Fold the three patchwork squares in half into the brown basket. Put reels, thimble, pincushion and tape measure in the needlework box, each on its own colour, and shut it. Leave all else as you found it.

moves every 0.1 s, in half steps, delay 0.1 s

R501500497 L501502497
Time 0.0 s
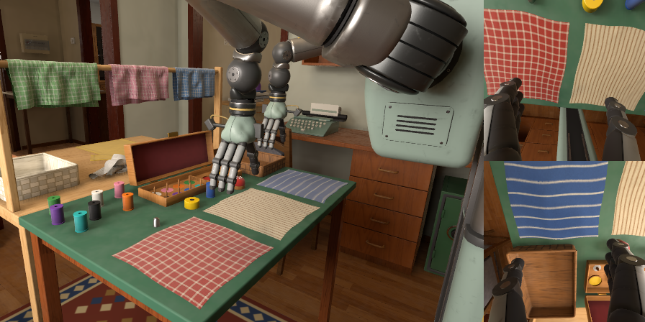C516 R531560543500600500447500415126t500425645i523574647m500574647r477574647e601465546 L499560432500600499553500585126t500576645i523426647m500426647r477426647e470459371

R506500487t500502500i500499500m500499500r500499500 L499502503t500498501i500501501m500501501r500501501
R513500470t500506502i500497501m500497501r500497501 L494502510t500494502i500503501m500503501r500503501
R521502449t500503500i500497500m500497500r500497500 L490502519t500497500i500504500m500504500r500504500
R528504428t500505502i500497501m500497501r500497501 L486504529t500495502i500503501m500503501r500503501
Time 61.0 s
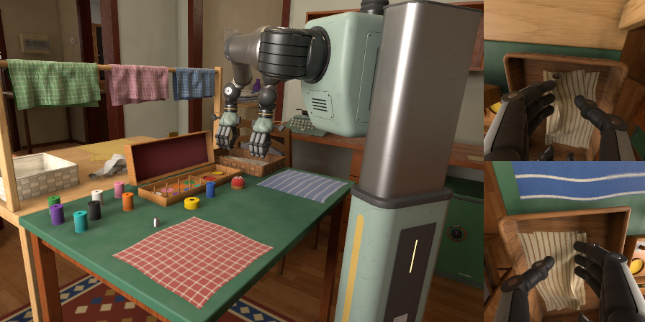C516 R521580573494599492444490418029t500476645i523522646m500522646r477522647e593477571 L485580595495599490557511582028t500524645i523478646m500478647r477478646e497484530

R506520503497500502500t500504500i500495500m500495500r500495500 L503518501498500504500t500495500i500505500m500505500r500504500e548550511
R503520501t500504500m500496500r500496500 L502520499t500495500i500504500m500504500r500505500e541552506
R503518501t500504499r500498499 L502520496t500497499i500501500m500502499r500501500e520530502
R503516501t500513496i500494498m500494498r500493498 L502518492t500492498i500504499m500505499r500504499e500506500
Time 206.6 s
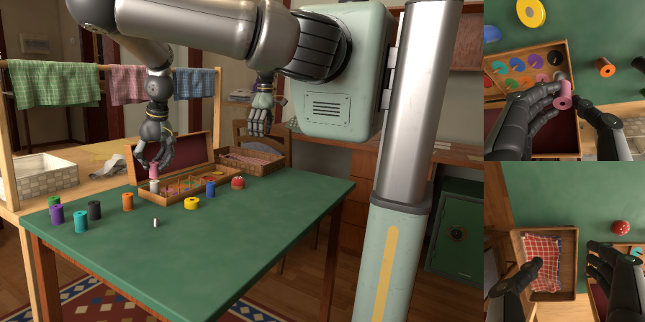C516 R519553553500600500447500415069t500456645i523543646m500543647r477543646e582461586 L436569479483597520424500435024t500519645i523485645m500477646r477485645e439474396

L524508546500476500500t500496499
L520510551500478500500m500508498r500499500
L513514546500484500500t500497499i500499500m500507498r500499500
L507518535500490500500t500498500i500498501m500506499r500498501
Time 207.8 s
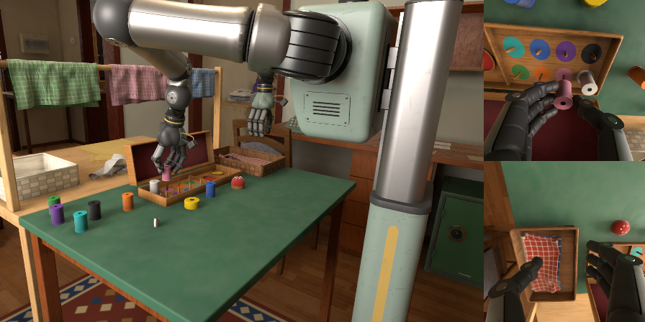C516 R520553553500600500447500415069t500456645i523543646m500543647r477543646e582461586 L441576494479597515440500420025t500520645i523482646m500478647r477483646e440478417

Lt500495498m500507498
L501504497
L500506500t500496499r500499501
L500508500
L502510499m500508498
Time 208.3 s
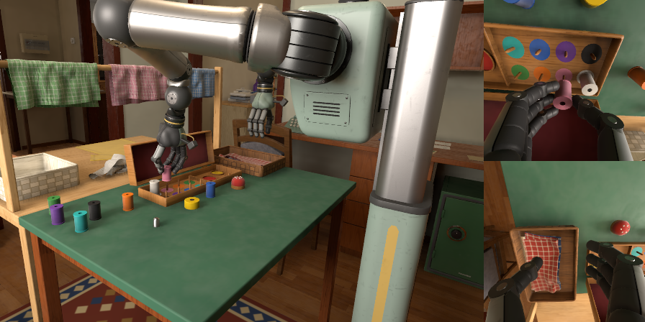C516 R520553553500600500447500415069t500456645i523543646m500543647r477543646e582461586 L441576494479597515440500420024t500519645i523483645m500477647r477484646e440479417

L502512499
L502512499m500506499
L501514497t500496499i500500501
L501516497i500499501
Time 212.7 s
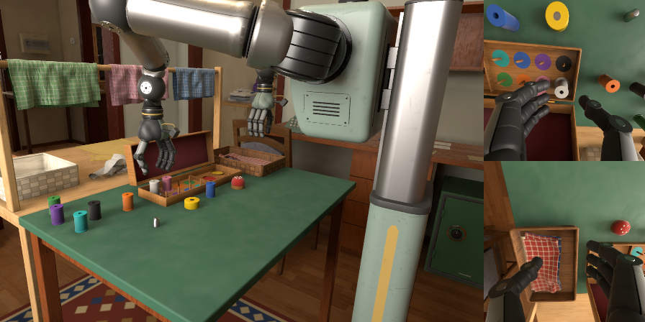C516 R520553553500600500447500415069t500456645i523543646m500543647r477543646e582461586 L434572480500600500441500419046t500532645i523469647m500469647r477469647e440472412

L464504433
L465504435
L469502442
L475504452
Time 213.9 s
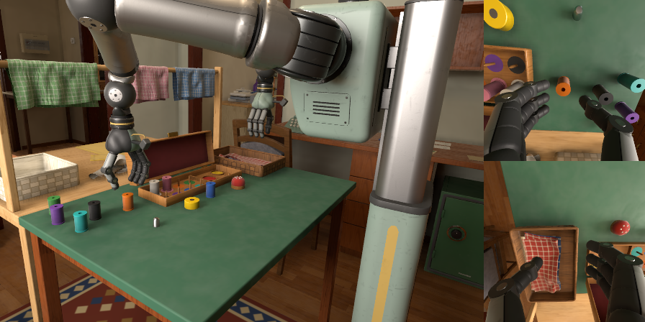C516 R519553553500600500447500415069t500456645i523543646m500543647r477543646e582461586 L421576459500600500441500419047t500533645i523468647m500468647r477468647e440474394

hold
L502510499
L502522499t500499500i500501500m500501500r500501500
L502530499
L502534499t500498500i500502500m500502500r500502500
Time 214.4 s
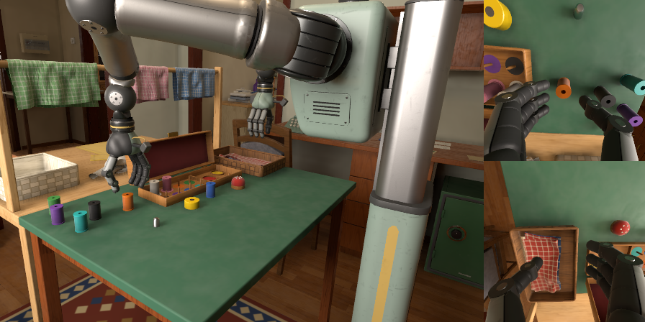C516 R519553553500600500447500415069t500456645i523543646m500543647r477543646e582461586 L421579459501600500441500419046t500533645i523469647m500469647r477469647e439475394

L502534499t500497500
L502530499t500493498i500503499m500504499r500503499
L500520500t500499500i500501500m500501500r500501500
L502512499i500501500m500501500r500501500
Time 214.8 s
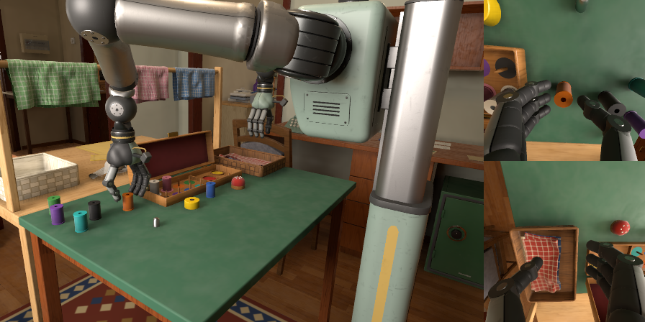C516 R519553553500600500447500415069t500456645i523543646m500543647r477543646e582461586 L421585459500600500441500419039t500529645i523471646m500471647r477471646e439479396

L502506499t500501500
Li500501500r500501500
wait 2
Lt500497500i500503500m500504500r500503500
Lt500496500i500505500m500505500r500505500
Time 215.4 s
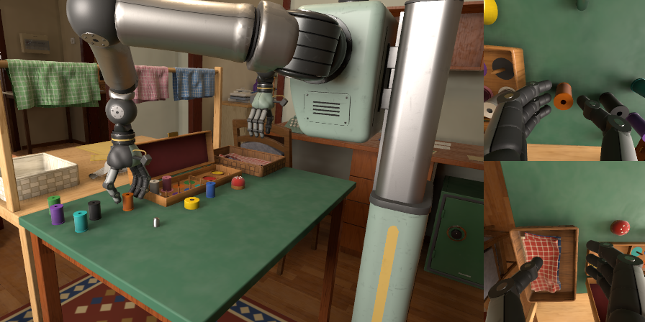C516 R519553553500600500447500415069t500456645i523543646m500543647r477543646e582461586 L421586459500600500441500419040t500529645i523472646m500472647r477472646e439480396

Lt500500501i500500501m500501500r500500501
Lt500497500i500502500m500502500r500502500
Lt500499500
Lt500498500
Lt500494498i500504499m500503499r500504499
Lt500499500i500501500m500501500r500501500
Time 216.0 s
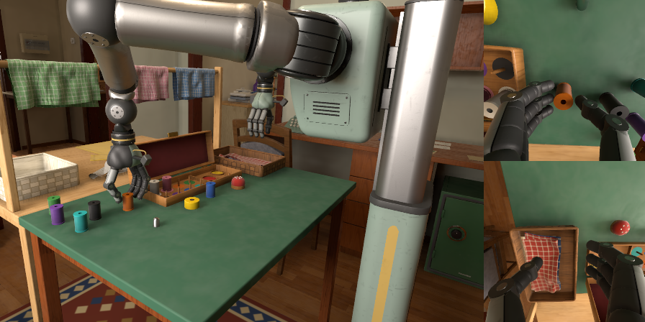C516 R519553553500600500447500415069t500456645i523543646m500543647r477543646e582461586 L421586459500600500441500419031t500525645i523476646m500476646r477476646e439480396

Lt500496500i500502500m500502500r500502500
Lt500501501i500500501m500500501r500500501
Lt500497500i500504500m500504500r500504500
Li500501500m500502500r500501500
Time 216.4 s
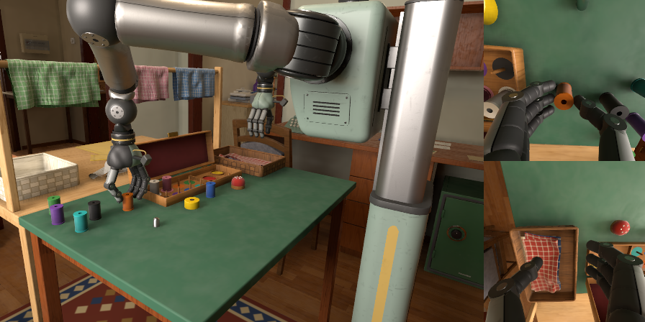C516 R519553553500600500447500415069t500456645i523543646m500543647r477543646e582461586 L421586459500600500441500419028t500523645i523477647m500477647r477477647e439480396

Lt500493498i500503499m500504499r500503499
Lt500490497i500504499m500506498r500504499
Li500504499r500504499
Lt500491498i500504499m500508498r500504499
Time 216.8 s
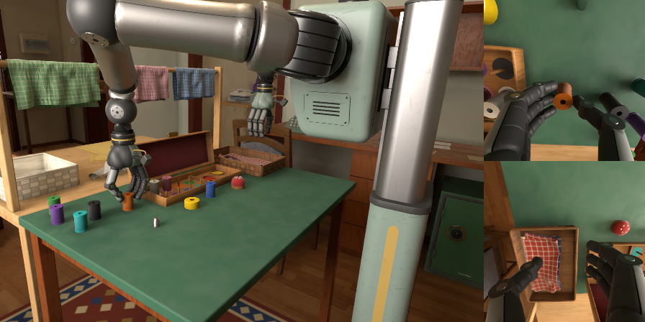C516 R519553553500600500447500415069t500456645i523543646m500543647r477543646e582461586 L421586459500600500441500419024t500520644i523481646m500478647r477481646e439480396

Li500503499m500510497r500503499
Lt500493498m500511497
Li500502500r500502500
L502498499
L502488499t500494498
L502476499t500495498m500509498
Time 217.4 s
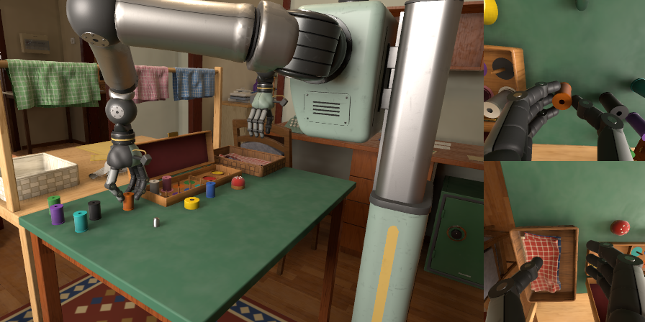C516 R519553553500600500447500415069t500456645i523543646m500543647r477543646e582461586 L421586459500600500441500419024t500518644i523485645m500477647r477485645e439479396

L502464499t500496499i500499500m500508498r500499500
L508452507t500497499
L518442524502500499500t500498500i500498501r500498501e505464509
L533448545503500498500m500507499
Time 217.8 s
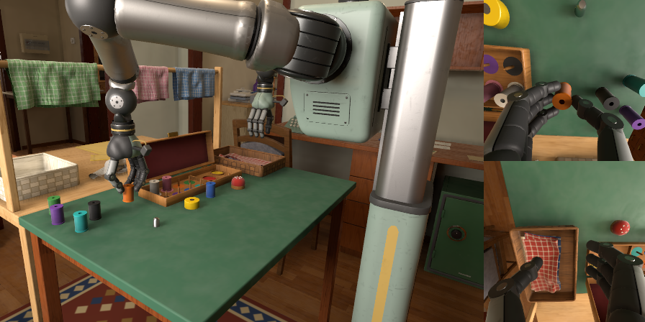C516 R519553553500600500447500415069t500456645i523543646m500543647r477543646e582461586 L422577460500600500441500419024t500519644i523485645m500477647r477485645e440474395

L542464561m500509498
L547482570502500499500t500497499i500499500m500506498r500499500
L550494575t500498499i500499500r500499500
L551498577i500498500r500498500e506496578
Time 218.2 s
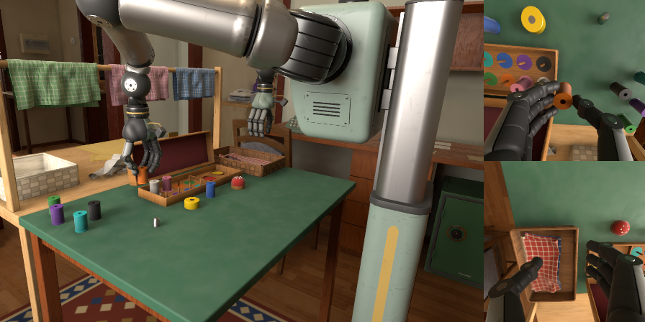C516 R520553553500600500447500415069t500456645i523543646m500543647r477543646e582461586 L430570472501600502441502419024t500520645i523484646m500478647r477484646e440472403

L549500578t500499499m500505499e509496580
L548500576t500496499i500499500m500506499r500499500e513500578
L548502576t500493498i500502499m500507498r500502499e516506579
L542502573t500490497i500504499m500509498r500504499e519504577
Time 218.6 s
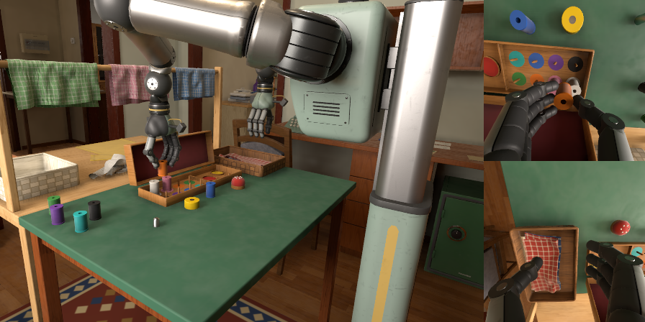C516 R520553553500600500447500415069t500456645i523543646m500543647r477543646e582461586 L442570492501600502441502419025t500521645i523482646m500478647r477482646e442472423

L533508562
L523514544i500502500
L512520521502500499500t500495498m500508497r500500501
L505522504t500497499i500499501m500508498r500499501
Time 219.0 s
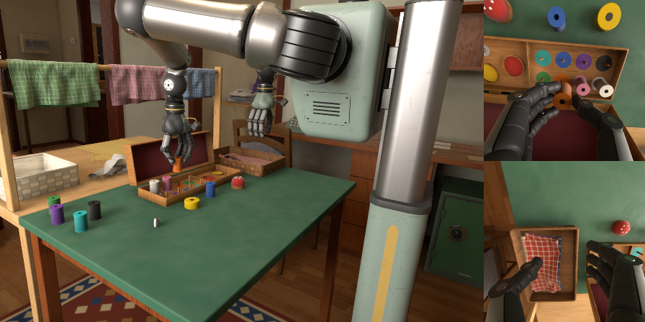C516 R520553553500600500447500415069t500456645i523543646m500543647r477543646e582461586 L448571504501600502441502419024t500519644i523485645m500477648r477485645e445474433

L502522499t500498500i500498501m500507498r500498501
L501514497t500499500r500498500
L501506497t500499500i500498500m500506498r500498500
Li500498500r500498500
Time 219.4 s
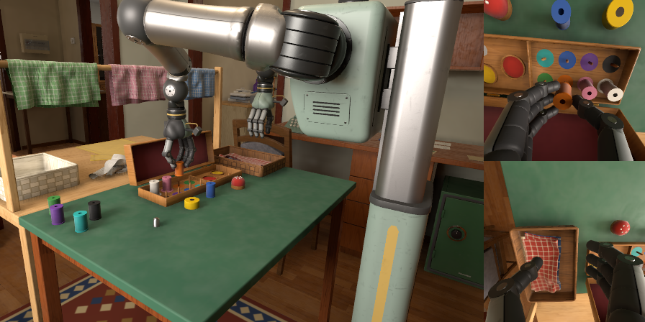C516 R519553553500600500447500415069t500456645i523543646m500543647r477543646e582461586 L448575505502600503441503419025t500520645i523484646m500478647r477484646e445476434

Lm500505499
Lt500499499m500504499
L501502497t500498499
L501504497t500497499m500506499
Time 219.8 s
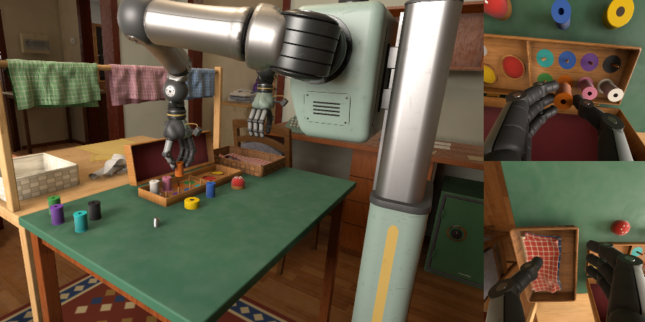C516 R520553553500600500447500415069t500456645i523543646m500543647r477543646e582461586 L448575505502600503441503419025t500521645i523482646m500478647r477482646e445476434

L499506498499500503500t500495499i500501500r500501500
L499508498t500493498i500502499m500507498r500502499
L500510496
L500512496t500495498i500501500m500506498r500501500
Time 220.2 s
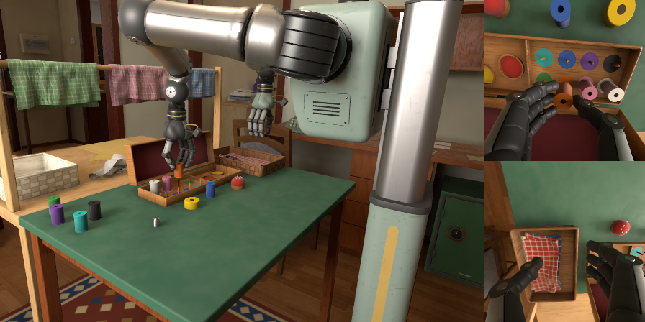C516 R520553553500600500447500415069t500456645i523543646m500543647r477543646e582461586 L448576505501600502441502419024t500520645i523483646m500478647r477483646e445476435

L498512497t500496499
L501512497t500497499i500499500
L502514499i500499500r500499500
L502514499t500498499m500506498
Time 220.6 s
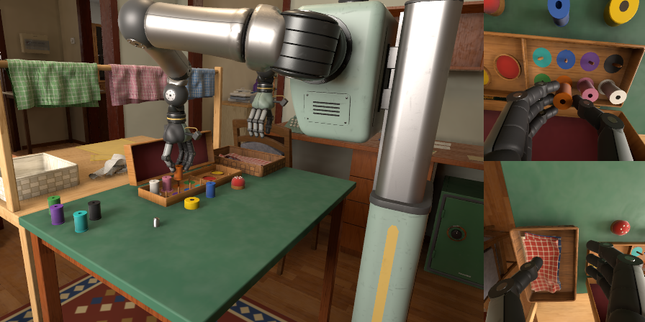C516 R520553553500600500447500415069t500456645i523543646m500543647r477543646e582461586 L448578504500600502441502419024t500520645i523484646m500478647r477483646e445478435

L501514497
L501514497501500502500t500497499m500507498
L501514497t500494498i500501500m500507498r500501500
L501512497t500492498i500502500m500508498r500502500
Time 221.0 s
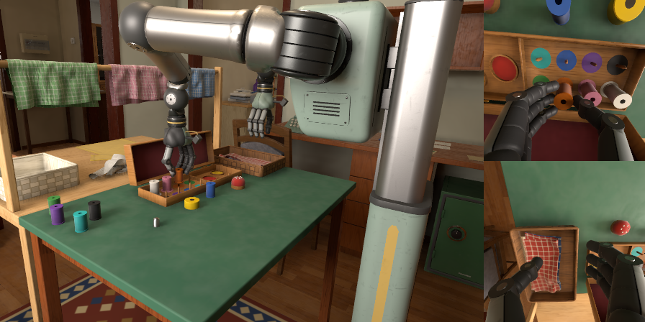C516 R520553553500600500447500415069t500456645i523543646m500543647r477543646e582461586 L448581504500600502441502419025t500521645i523483646m500479647r477483646e445480435

hold
L501504497
Lt500495499m500507498
Lt500497499i500499500r500499500
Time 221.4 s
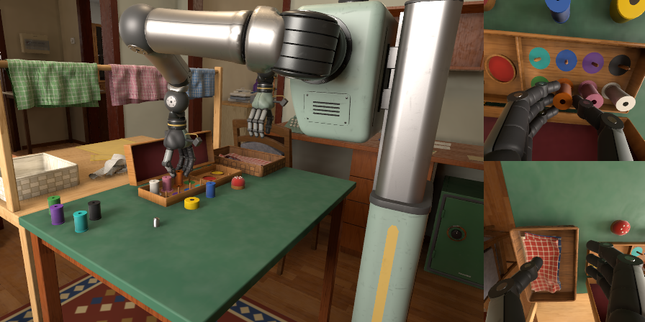C516 R520553553500600500447500415069t500456645i523543646m500543647r477543646e582461586 L448583504500600502441502419024t500519645i523485646m500478647r477484646e445481435

Lt500498499i500498500m500506498
Lt500499499i500499500m500503499
Lt500499500i500501500m500500501r500501500
L502500499t500499500i500501500m500499500r500501500
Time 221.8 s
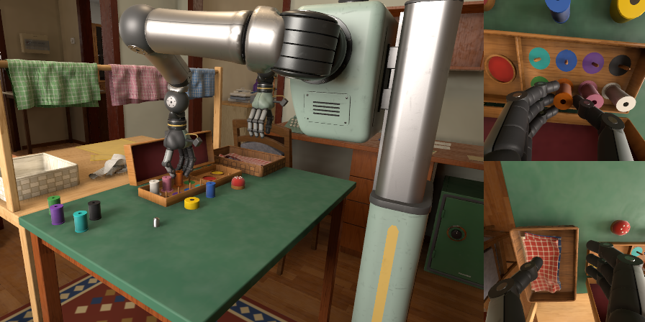C516 R520553553500600500447500415069t500456645i523543646m500543647r477543646e582461586 L448583504500600502441502419025t500521645i523484646m500478647r477484646e445481435

Lt500501500i500499500m500499500r500499500
Lm500499499r500498500
Lt500502500i500498500
Lt500502500i500497500m500498500r500497500
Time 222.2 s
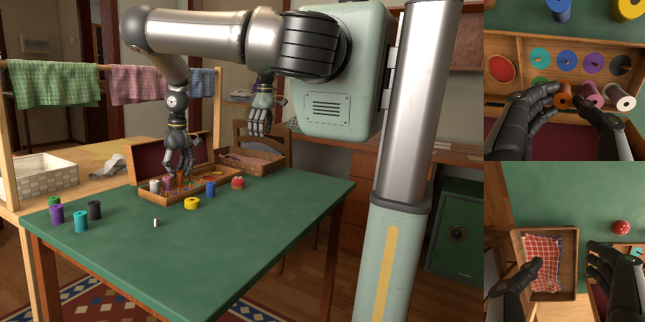C516 R520553553500600500447500415069t500456645i523543646m500543647r477543646e582461586 L448583505500600502441502419028t500521645i523483646m500476647r477483646e445481436

Lt500502500i500497500m500499500r500497500
Li500497501m500501500r500497501
Li500497501m500503500r500497501
Lt500503500i500495501m500500499r500495501
Li500496500r500496500
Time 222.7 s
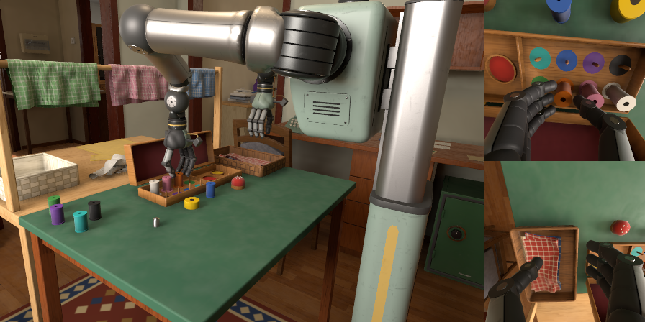C516 R520553553500600500447500415069t500456645i523543646m500543647r477543646e582461586 L448583505500600502441502419029t500523645i523479647m500476647r477479647e445481436

hold
hold
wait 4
L501494497
L501486497t500501500i500499500m500499500r500499500
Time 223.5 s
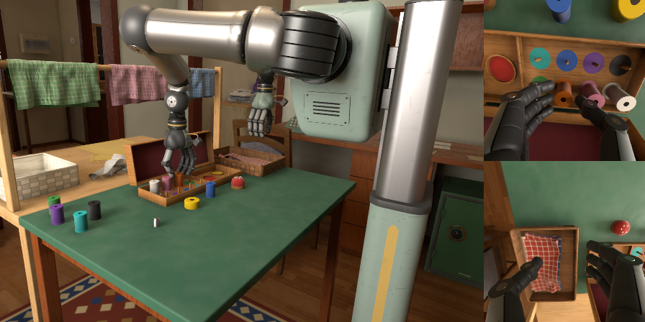C516 R520553553500600500447500415069t500456645i523543646m500543647r477543646e582461586 L448583505500600502441502419033t500526645i523476647m500475646r477476647e445481436

L501476497
L499470494t500502500i500498500r500499500
L490466475497500499500t500505500i500495500m500496500r500496500e497472483
L479466452t500502500i500499500m500499500r500499500e493470467
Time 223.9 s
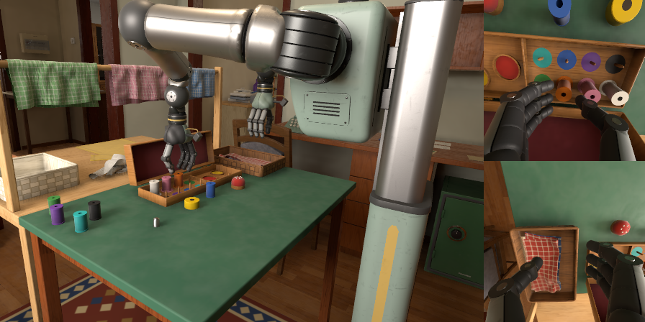C516 R520553553500600500447500415069t500456645i523543646m500543647r477543646e582461586 L448578504500600502441502419034t500527645i523475647m500474646r477475647e445478434

L468472433497500499500t500504500i500497500m500496500r500496500e486472444
L459480422t500505500i500496500m500495500r500495500e484478433
L452488421m500496500
L449494423
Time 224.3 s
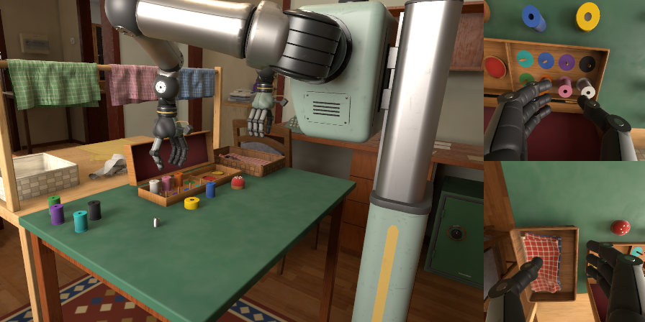C516 R520553553500600500447500415069t500456645i523543646m500543647r477543646e582461586 L440571490500600501441501419044t500532645i523470647m500469646r477470647e441472419

L444496424
L441496426
L440496428
L439498431e501490453
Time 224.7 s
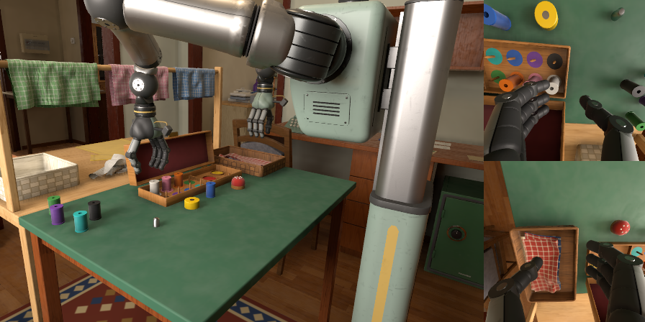C516 R519553553500600500447500415069t500456645i523543646m500543647r477543646e582461586 L429570476500600500441501420047t500534645i523469647m500468646r477468647e440471407

L439500438
L437500446
L431502452
L420504458
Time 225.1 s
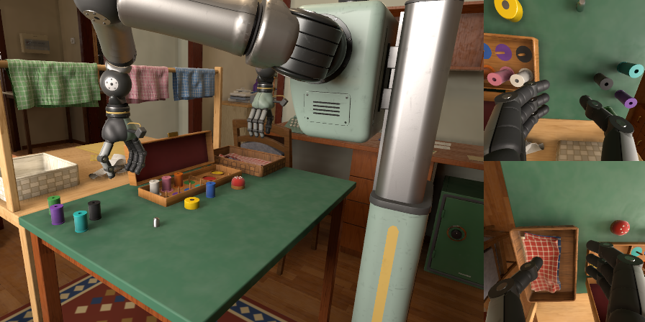C516 R520553553500600500447500415069t500456645i523543646m500543647r477543646e582461586 L416570462501600500441501419047t500534645i523468647m500468646r477468647e440471398

L413506462
L409506467
L412506472
L414506476
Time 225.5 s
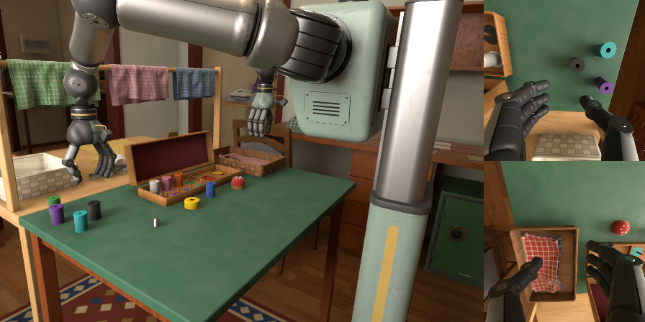C516 R519553553500600500447500415069t500456645i523543646m500543647r477543646e582461586 L397571454501600500441501419048t500534645i523468647m500468646r477468647e440473399

L426508480
L438508485
L456512488
L473516490
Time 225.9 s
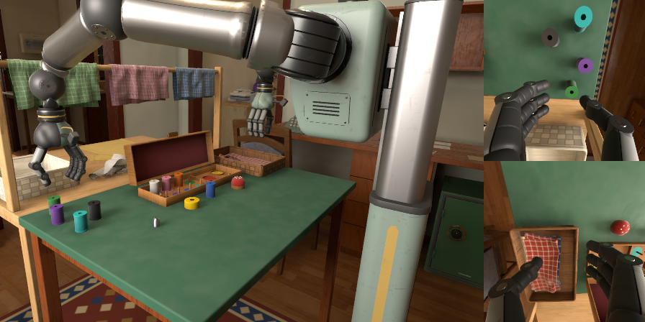C516 R519553553500600500447500415069t500456645i523543646m500543647r477543646e582461586 L379572449501600500441501420048t500534645i523468647m500468646r477468647e439478411

L489518493
L495516496
L501512497
hold
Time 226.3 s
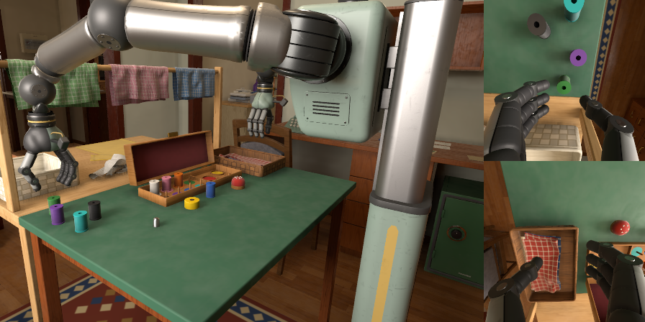C516 R519553553500600500447500415069t500456645i523543646m500543647r477543646e582461586 L376575448501600500441500419048t500534645i523468647m500468646r477468647e439481414

hold
hold
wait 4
L505510497t500499500
L505522497i500501500m500501500r500501500
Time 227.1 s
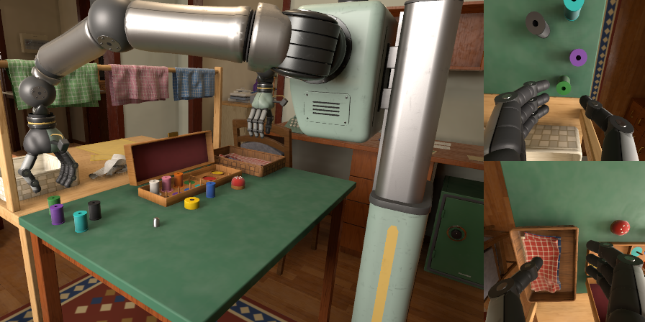C516 R519553553500600500447500415069t500456645i523543646m500543647r477543646e582461586 L376576448500600500441500419048t500534645i523468647m500468646r477468647e439481414

L505532497t500496499i500502500r500502500
L502536496501500502500t500498500
L503534498t500498500i500501500e500530504
L503528498t500495499i500503499m500503500r500503499
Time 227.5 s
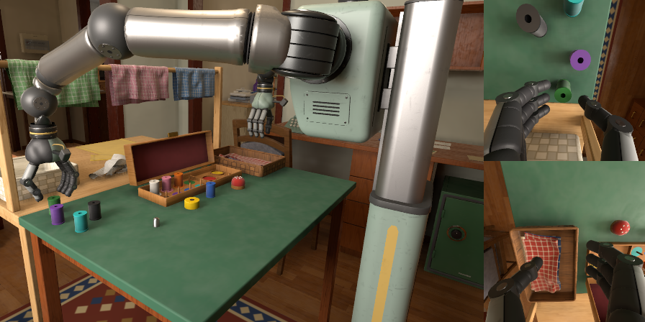C516 R519553553500600500447500415069t500456645i523543646m500543647r477543646e582461586 L376583448500600500441500420045t500531645i523470647m500469646r477469647e439484413

L505522497t500498500i500502500r500502500
L503514498t500497500i500502500m500501500r500502500
Lt500501500m500501500
Lt500501500
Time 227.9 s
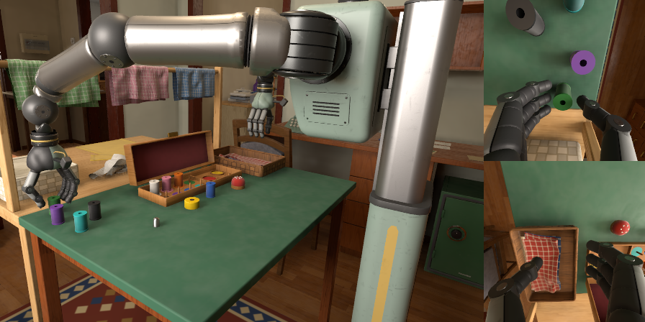C516 R519553553500600500447500415069t500456645i523543646m500543647r477543646e582461586 L376587448500600500441500420040t500529645i523472646m500471646r477472647e439488413

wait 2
Lt500497500i500503500m500503500r500503500
Lt500495500i500504500m500505500r500505500
Lt500498500i500501500m500501500r500501500
Lt500497500i500501500m500501500r500502500
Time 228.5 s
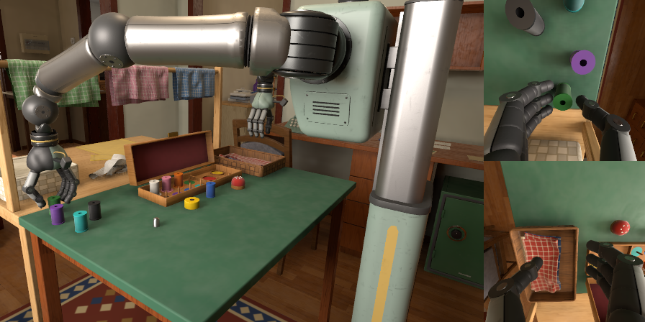C516 R519553553500600500447500415069t500456645i523543646m500543647r477543646e582461586 L376587448500600500441500420034t500526645i523475646m500475646r477475647e439488413

Lt500499500i500501500m500501500
Lt500498500i500501500m500501500
Lt500494499i500503500m500503500r500503500
Lt500501500i500499500m500499500r500500501
Lt500497500i500502500m500502500r500502500
Lt500500501i500501500m500501500
Lt500496500i500504500m500504500r500505499
Lt500497500i500504500m500504500r500504500
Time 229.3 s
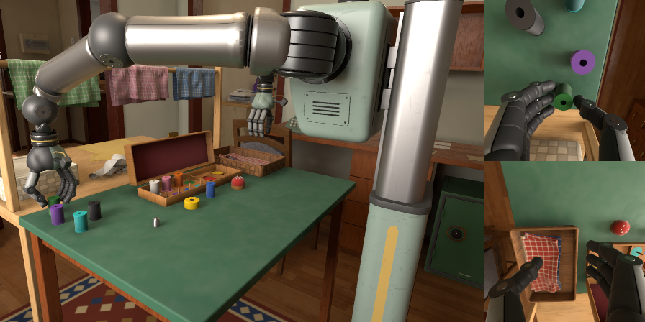C516 R519553553500600500447500415069t500456645i523543646m500543647r477543646e582461586 L376587448500600500441500420028t500523645i523477646m500477646r477478647e439488413

Lt500499500i500500501m500500501r500501500
Lt500496499i500501500m500502500r500501500
Lt500492497i500502499m500504498r500503499
Lt500490497i500504499m500506498r500504499
